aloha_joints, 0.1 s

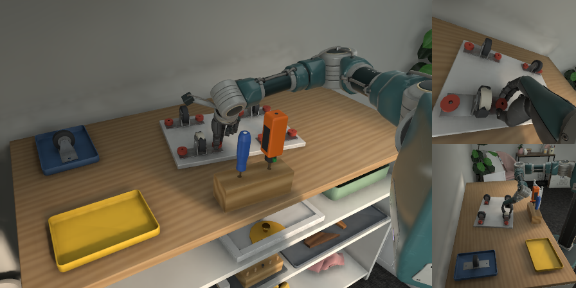R joints 79 62 -90 109 48 -99 124, 525 -326 40, 9 3 -100, 27 -96 0, 22, tips 16 29 124, 23 66 125, 6 66 125, -10 40 65, -21 39 59. Torso joints 609. Base. Camera 232 443 557, 30 -79 -54, -93 -37 3
[1.385, 1.077, -1.569, 1.910, 0.842, -1.735, 2.164, 0.23, 0.016, 0.029, 0.124, 0.023, 0.066, 0.125, 0.006, 0.066, 0.125, -0.010, 0.040, 0.065, -0.021, 0.039, 0.059, 0.609, 0.000, 0.000, 0.000]

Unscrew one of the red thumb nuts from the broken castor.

[1.372, 1.244, -1.572, 2.005, 0.775, -1.377, 1.709, 0.06, 0.020, 0.069, 0.103, 0.021, 0.047, 0.118, 0.005, 0.047, 0.116, -0.010, 0.040, 0.062, -0.020, 0.039, 0.056, 0.609, 0.000, 0.000, 0.000]
